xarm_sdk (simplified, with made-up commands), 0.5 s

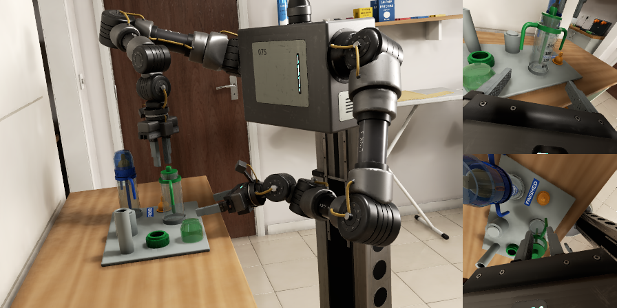R 385 -238 173, 0 0 -100, -97 -23 0, 28. L 333 -91 63, 54 -80 -26, -83 -56 0, 110. Camera 1026 1060 517, -54 -81 -23, -81 58 -9
right.set_servo_cartesian([385.1, -237.9, 173.3, -179.9, 0.0, -76.6])
right.set_gripper_position(214)
left.set_servo_cartesian([332.8, -91.3, 62.9, -179.8, -75.1, -56.1])
left.set_gripper_position(850)

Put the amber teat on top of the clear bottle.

right.set_servo_cartesian([375.6, -282.8, 114.2, -179.9, 0.1, -56.2])
left.set_servo_cartesian([332.6, -91.0, 62.9, -179.8, -75.2, -56.1])
